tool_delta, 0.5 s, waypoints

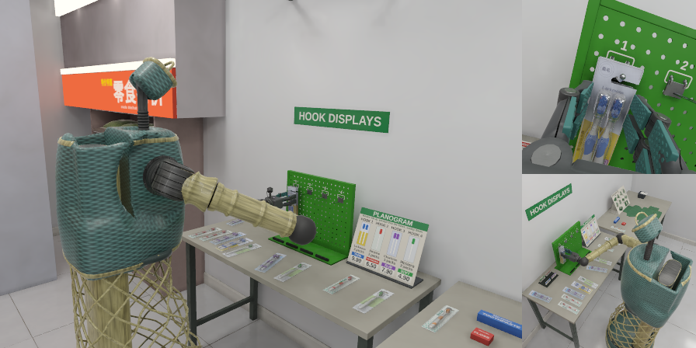R 164 560 2015, 74 -5 68, 68 0 -74, 54. Base. Camera 798, 0 21 98, 100 -2 0

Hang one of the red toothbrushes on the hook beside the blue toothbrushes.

R500501486 B500500500
